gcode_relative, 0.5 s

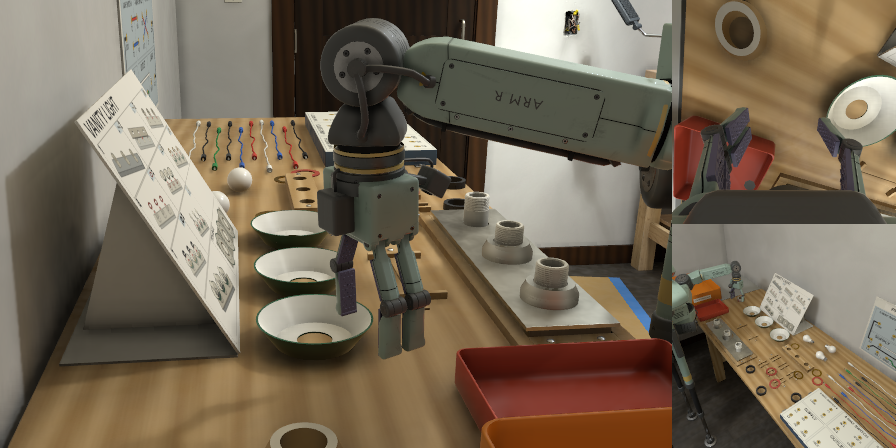R 709 170 937, -5 -1 -100, 27 -96 0, 85. Base. Camera 917 809 1253, -24 -92 -31, -97 25 1

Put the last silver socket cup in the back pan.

G91 G1 X72.4 Y69.9 Z-10.6 A-0.1 B-1.8 C3.5 S85.1
